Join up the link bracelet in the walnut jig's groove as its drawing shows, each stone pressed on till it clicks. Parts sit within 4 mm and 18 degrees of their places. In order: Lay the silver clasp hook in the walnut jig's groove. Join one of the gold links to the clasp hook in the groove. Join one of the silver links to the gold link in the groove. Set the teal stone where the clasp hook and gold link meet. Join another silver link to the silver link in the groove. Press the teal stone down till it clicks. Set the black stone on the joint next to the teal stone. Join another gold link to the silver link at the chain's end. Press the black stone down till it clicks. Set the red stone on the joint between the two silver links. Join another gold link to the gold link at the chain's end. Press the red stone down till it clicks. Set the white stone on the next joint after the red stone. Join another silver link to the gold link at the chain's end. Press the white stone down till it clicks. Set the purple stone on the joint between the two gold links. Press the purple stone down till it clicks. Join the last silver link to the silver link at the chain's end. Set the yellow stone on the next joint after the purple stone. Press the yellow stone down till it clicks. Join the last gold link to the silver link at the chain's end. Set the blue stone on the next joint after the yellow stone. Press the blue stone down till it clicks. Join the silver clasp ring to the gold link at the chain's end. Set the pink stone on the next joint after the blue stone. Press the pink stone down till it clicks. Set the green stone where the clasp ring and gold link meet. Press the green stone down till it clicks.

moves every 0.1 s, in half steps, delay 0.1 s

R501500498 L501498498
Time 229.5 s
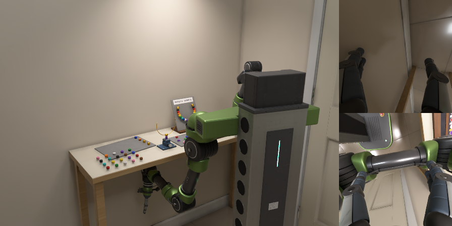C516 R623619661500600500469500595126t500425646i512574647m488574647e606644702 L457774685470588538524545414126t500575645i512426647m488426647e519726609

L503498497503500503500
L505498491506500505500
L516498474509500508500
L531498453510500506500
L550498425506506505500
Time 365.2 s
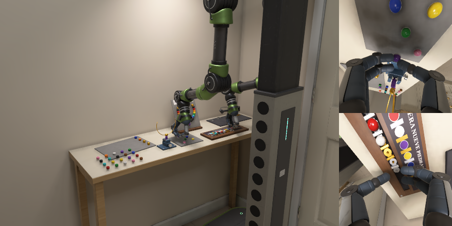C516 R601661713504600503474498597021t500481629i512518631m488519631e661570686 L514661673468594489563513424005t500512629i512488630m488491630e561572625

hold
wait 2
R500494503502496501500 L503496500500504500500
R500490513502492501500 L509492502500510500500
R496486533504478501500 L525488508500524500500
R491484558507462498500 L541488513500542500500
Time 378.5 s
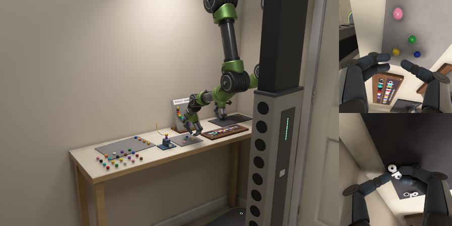C516 R590669779496600497537498407014t500484630i512515631m488515631e642572701 L537661680513599504435505576019t500519630i512482630m488482630e576566596

Rt500502498i500499498m500500499
Rt500503498i500497498m500499499
Rt500503499i500497499
hold
R501496496
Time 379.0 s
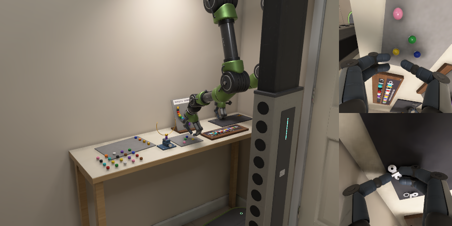C516 R591669779496600496537498407012t500485628i512514630m488513629e642572702 L537661680513599504435505576019t500519630i512482630m488482630e576566596

R501492496
R501484498t500502500
R500478500
R501474498
R501474498
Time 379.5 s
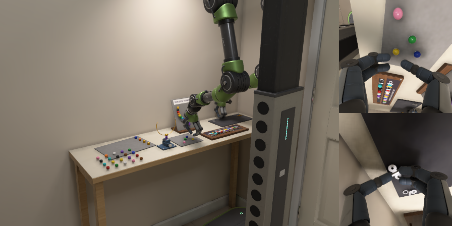C516 R591666778496600496537498407012t500485629i512515631m488513630e643572701 L537661680513599504435505576019t500519630i512482630m488482630e576566596

R501476498
R500482500
hold
R501496498
hold
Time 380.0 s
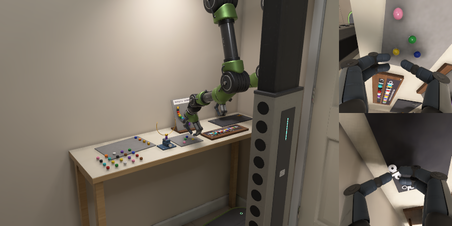C516 R591662778496600496537498407012t500485629i512515631m488513630e644572699 L537661680513599504435505576019t500519630i512482630m488482630e576566596

R501498498
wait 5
R500498497
hold
hold
hold
R503496497500502500500
R504492493500508500500
R507490482500524500500
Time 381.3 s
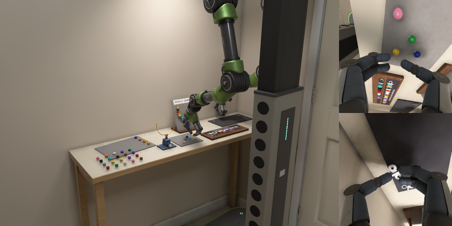C516 R591662778496600496536498407012t500485629i512515631m488513630e644572698 L537661680513599504435505576019t500519630i512482630m488482630e576566596

R510490469500542500500
R513490456500564500500
R515488448500580500500 L501498498
R516488443502590501500
R518490442503596500500
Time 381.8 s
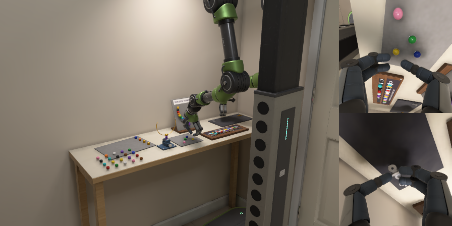C516 R593660770495600498496497400012t500485629i512515631m488513630e648572694 L537661680513599504435505576019t500519630i512482630m488482630e576566596

R519492440502598501500
R519492440500598500500
R517494439499598502500
R517494439499598502500
R517496439499598502500
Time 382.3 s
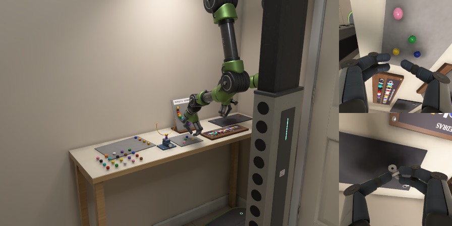C516 R597658757494600503430498429012t500485629i512515631m488513630e650572692 L537661680513599504435505576019t500519630i512482630m488482630e576566596

R519498437499598502500
R519500437497596503500
R517500436497596503500
R517502436497598503500
R519504437497598503500
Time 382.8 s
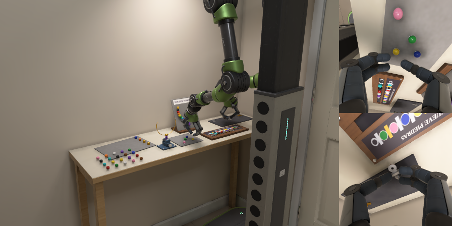C516 R601658743497600507400496502012t500485629i512515631m488513630e651572692 L537661680513599504435505576019t500519630i512482630m488482630e576566596

R519506437496598505500
R517506439496598505500
R517508439497598503500
R519508440496596502500
R519508440496596502500
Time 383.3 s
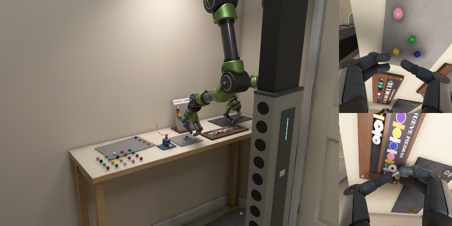C516 R605659729500600508427495569012t500485629i512515631m488513630e656571688 L537661680513599504435505576019t500519630i512482630m488482630e576566596

R519510443496592502500
R515510450496580499500
R513510459496566499500
R507508472497544497500
R504508485498526499500
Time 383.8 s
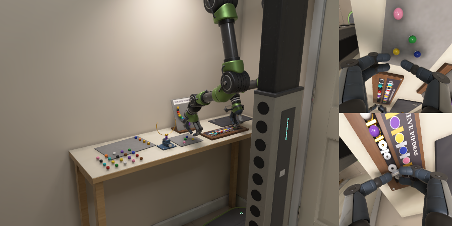C516 R609662719504600504476497597012t500485629i512515631m488513630e661570682 L537661680513599504435505576019t500519630i512482630m488482630e576566596

R502506494
hold
hold
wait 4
R497502497499500502500 L501504498
R491504495 L501512498
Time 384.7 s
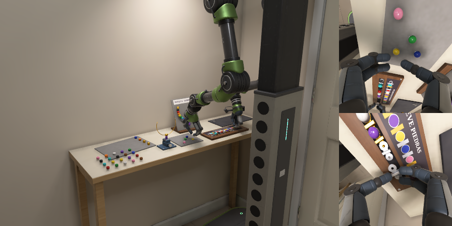C516 R609662718504600503481498598012t500485629i512515631m488513630e661570682 L537661680513599504435505576019t500519630i512482630m488482630e576566596

R486508491497498503500 L503520500
R484512492497498503500 L503524500
R485514493497498503500 L501524498
R490514494497500503500 L501522498
R495512496 L501518498
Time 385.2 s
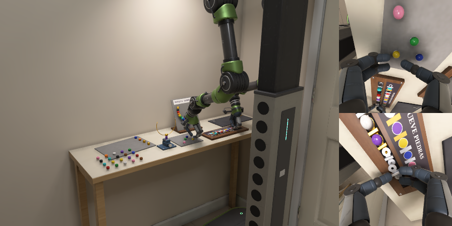C516 R606664717503600502480499598012t500485629i512515631m488513630e660570684 L537665680513599505435505576019t500519630i512482630m488482630e575567597

R500510497 L501514498
hold
R500504500
L500500500
R500502500
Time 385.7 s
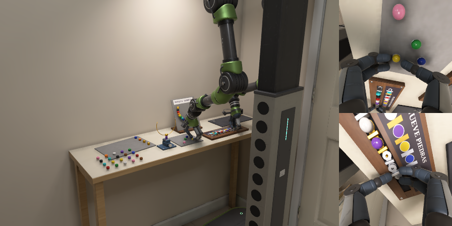C516 R605666716502600501480500598012t500485629i512515631m488513630e659570684 L537667680513599505435505576019t500519630i512482630m488482630e575567598

hold
hold
hold
Rt500501500i500498500 Lt500495500i500505500m500505500
Rt500499500i500499500
Rt500498500i500502500m500502500 Lt500495500i500505500
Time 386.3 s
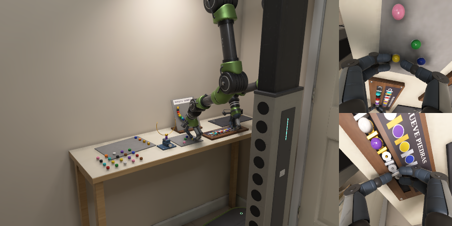C516 R605667716502600501480500598012t500485629i512515631m488513630e659570684 L537668680513599504435505576015t500517630i512484631m488484630e575567598

Rt500497500i500503500m500503500 Lt500496500i500505500m500505500
Rt500497500i500503500m500504500 Lt500498499i500501500m500501500
Lt500498498i500502499m500501499
Lt500497498m500502499
Li500503499
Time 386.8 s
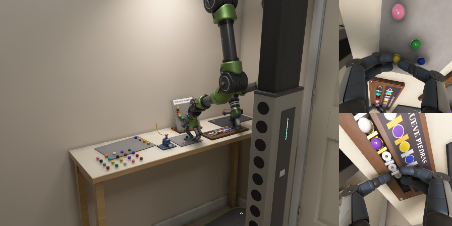C516 R605667716502600501480500598019t500481629i512518631m488517630e659570684 L537667680513599504435505576006t500512628i512488630m488489630e575567598

Lt500499500i500502499m500501500
hold
R501498498
R501494498t500499500
R501490498
R500484500
R500480500m500501501 L501498498t500499500
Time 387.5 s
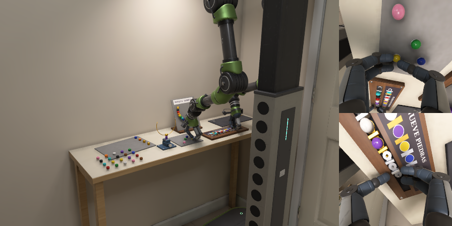C516 R605666716502600501480500598020t500480629i512518631m488517630e660570684 L537667680513599504435505576005t500512628i512488630m488490630e575567598

R501478498 L501494498
R501480498 L501486498
R501484498 L500480500
R500490500 L500476500
L500474500
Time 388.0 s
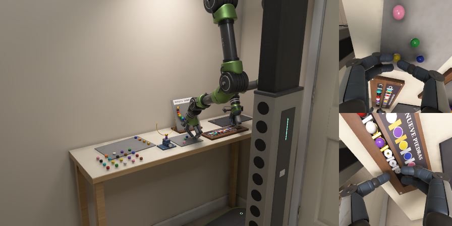C516 R606662716502600501480499598021t500480629i512518631m488518630e661570683 L537665680513599505435505576005t500512629i512488630m488490630e575567597

L501476498
L500480500
L500486500
hold
Li500503499
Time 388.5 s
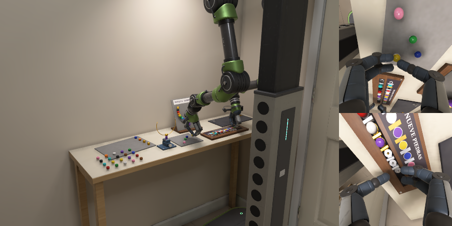C516 R605661716502600501480500598021t500480629i512518631m488518630e661570683 L537661680513599504435505576005t500512629i512488630m488490630e576566596

hold
Lt500499500
hold
hold
R503496503503496503500 L506494502
R504492508505490504500 L513488506
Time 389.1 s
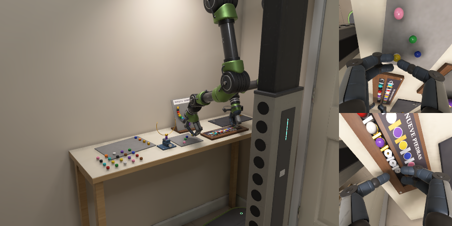C516 R605661716502600501480500598021t500480629i512518631m488518630e661570683 L537661680513599504435505576005t500512629i512489630m488490630e576566595

R509488523506474505500 L536482517500498500500
R512488542506458502500 L559482529
R517488564506438502500 L588482545500496500500
R520490582507422498500 L607482559500496500500
R523490595505410497500 L622484566500494500500
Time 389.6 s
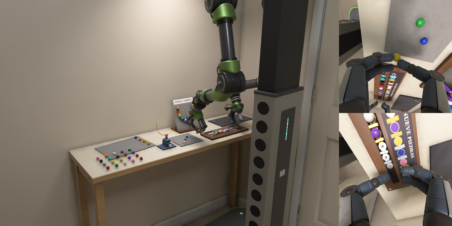C516 R608659725497600505453494588021t500480629i512518631m488518630e658570684 L549657686513599504434505575005t500512629i512489631m488490630e565566593

R526490600505404494500 L630486572501494498500
R527492601504402493500 L634492570501494498500
R529494600504402493500 L636496572500494497500
R529494600505402494500 L634500568
R527496601505402494500 L628504565498496499500t500498499i500503498m500501500
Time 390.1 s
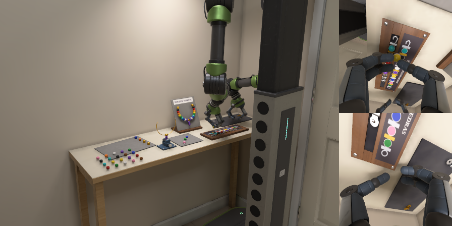C516 R612658744496600505409495542021t500480629i512518631m488518630e653571688 L574655700512599505431505572005t500512629i512489631m488490630e556570607

R529498600505402494500 L613508555500496500500
R526500600504402493500 L591510544501496498500
R526502600502402494500 L559512529
R526504600503402497500 L534512515
R526504600503402497500 L513508506
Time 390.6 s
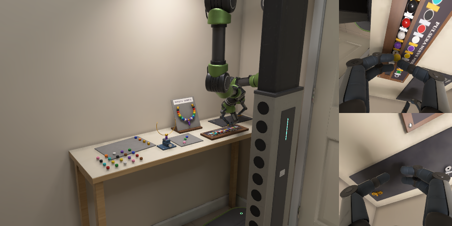C516 R618658766496600504405497470021t500480629i512518631m488518630e649572692 L597657712512599506429505570005t500512629i512489630m488491630e562572626

R526506600504402498500
R524508599503404500500 L500500497500500500500
R524510596502406501500 L500500497
R522510583502418501500
R518510569504434501500
